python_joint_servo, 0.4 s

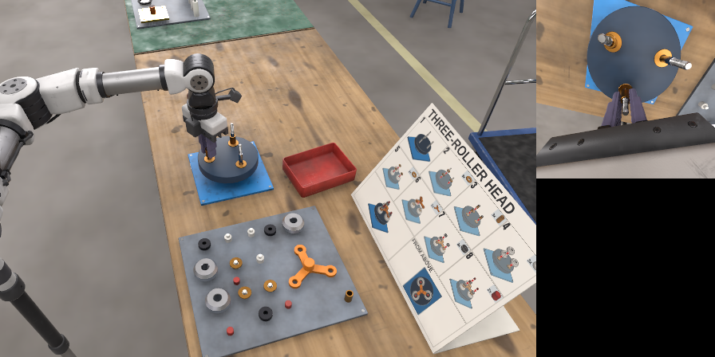R joints -99 91 87 92 89 93 141, 575 438 86, 0 0 -100, 71 -70 0, 15. Torso joints 629. Base. Camera 706 -386 842, 2 69 -72, 100 -2 1
arm.servo_j([-1.720, 1.582, 1.512, 1.604, 1.561, 1.626, 2.466])
arm.gripper.move(0.015)
torso.move(0.629)
base.move(0.000, 0.000, 0.000)

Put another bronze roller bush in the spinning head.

arm.servo_j([-1.722, 1.571, 1.525, 1.607, 1.573, 1.613, 2.467])
arm.gripper.move(0.030)
